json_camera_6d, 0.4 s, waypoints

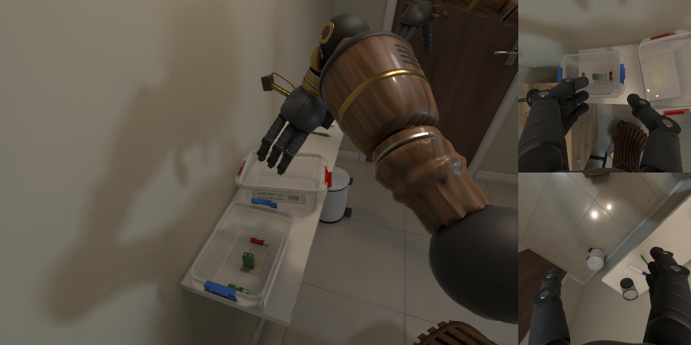R 469 -372 871, 9 76 64, -91 32 -26, 126, tips 0 -75 145, 23 74 147, 0 74 147, -23 74 147. L 42 -36 566, -38 71 59, 44 -42 79, 59, tips 0 44 145, 23 -32 147, 0 -32 147, -23 -32 147. Camera 1685, -9 -76 -64
{"right": {"position": [0.469, -0.372, 0.871], "rotation": [0.401, 0.563, -0.722, -0.912, 0.321, -0.256], "gripper": 0.126, "thumb": [0.000, -0.075, 0.145], "index": [0.023, 0.074, 0.147], "middle": [0.000, 0.074, 0.147], "ring": [-0.023, 0.074, 0.147]}, "left": {"position": [0.042, -0.036, 0.566], "rotation": [-0.810, -0.564, 0.158, 0.444, -0.417, 0.793], "gripper": 0.059, "thumb": [0.000, 0.044, 0.145], "index": [0.023, -0.032, 0.147], "middle": [0.000, -0.032, 0.147], "ring": [-0.023, -0.032, 0.147]}}

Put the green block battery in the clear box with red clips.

{"right": {"position": [0.469, -0.372, 0.870], "rotation": [0.401, 0.563, -0.722, -0.912, 0.321, -0.256], "gripper": 0.126, "thumb": [0.000, -0.075, 0.145], "index": [0.023, 0.074, 0.147], "middle": [0.000, 0.074, 0.147], "ring": [-0.023, 0.074, 0.147]}, "left": {"position": [-0.005, 0.037, 0.605], "rotation": [-0.883, -0.406, 0.234, 0.388, -0.354, 0.851], "gripper": 0.043, "thumb": [0.000, 0.030, 0.144], "index": [0.023, -0.024, 0.146], "middle": [0.000, -0.024, 0.146], "ring": [-0.023, -0.024, 0.146]}}
